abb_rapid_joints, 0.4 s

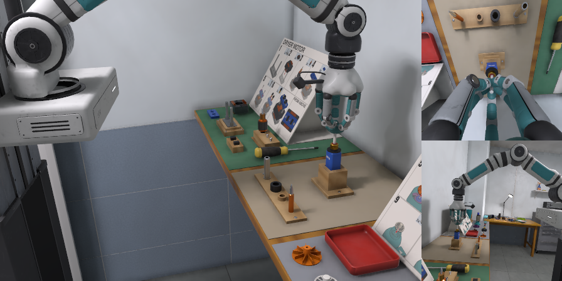R joints -5 50 76 0 56 -36, 700 55 167, -3 -1 -100, 76 65 -3, 0, tips 0 -8 144, 7 -2 144, 4 7 144, -5 7 144, -8 -3 144. Torso joints 779. Base. Camera 372 -875 550, 2 92 -39, 100 -5 -6
MoveAbsJ [-5.0,49.8,75.6,-0.3,56.1,-35.8], vmax, fine, tool0;
g_MoveTo 0.1;
Set_thumb [0.0,-7.7,144.1];
Set_index [7.2,-2.4,144.3];
Set_middle [4.5,6.7,143.7];
Set_ring [-4.9,6.9,144.1];
Set_little [-7.7,-2.7,144.3];
Set_torso [779.0];
Set_base [0.0,0.0,0.0];

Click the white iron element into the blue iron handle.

MoveAbsJ [-5.0,51.6,75.0,-0.3,55.0,-35.7], vmax, fine, tool0;
g_MoveTo 42.6;
Set_thumb [0.0,22.9,115.4];
Set_index [-32.2,10.4,98.6];
Set_middle [-20.0,-25.3,100.1];
Set_ring [19.0,-26.6,99.7];
Set_little [32.3,11.3,99.2];
Set_base [-0.2,-0.1,0.0];
